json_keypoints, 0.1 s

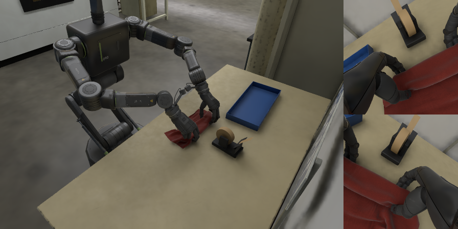R 693 -71 821, 4 17 -98, 100 0 4, 42, tips 14 15 125, 24 71 126, 7 71 126, -10 43 56, -22 42 51. L 695 81 821, 4 -17 -98, -100 0 -4, 42, tips 15 -14 125, 24 -71 126, 7 -71 126, -10 -43 56, -22 -42 51. Base. Camera 1105 -717 1592, -48 60 -64, 78 63 0
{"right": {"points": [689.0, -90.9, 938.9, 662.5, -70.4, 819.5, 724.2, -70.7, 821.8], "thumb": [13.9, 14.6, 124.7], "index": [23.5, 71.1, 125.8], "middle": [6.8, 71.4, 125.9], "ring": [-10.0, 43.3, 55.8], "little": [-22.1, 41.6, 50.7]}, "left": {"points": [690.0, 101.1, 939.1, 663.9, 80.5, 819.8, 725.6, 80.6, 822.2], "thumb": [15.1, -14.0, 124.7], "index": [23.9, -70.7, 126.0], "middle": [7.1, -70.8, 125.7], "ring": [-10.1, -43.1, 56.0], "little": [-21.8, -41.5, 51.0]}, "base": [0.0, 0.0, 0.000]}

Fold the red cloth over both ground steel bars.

{"right": {"points": [689.2, -90.7, 944.5, 670.2, -70.3, 825.4, 716.9, -70.4, 827.2], "thumb": [17.4, 48.0, 116.5], "index": [21.6, 53.7, 120.9], "middle": [5.9, 54.2, 119.9], "ring": [-10.2, 42.8, 55.6], "little": [-21.4, 41.6, 51.3]}, "left": {"points": [690.1, 101.3, 944.7, 671.5, 80.6, 825.6, 718.4, 80.8, 827.5], "thumb": [17.4, -49.2, 115.7], "index": [21.8, -52.0, 120.9], "middle": [6.1, -54.7, 119.5], "ring": [-10.2, -43.3, 55.8], "little": [-21.4, -41.4, 51.4]}, "base": [0.1, 0.2, 0.000]}
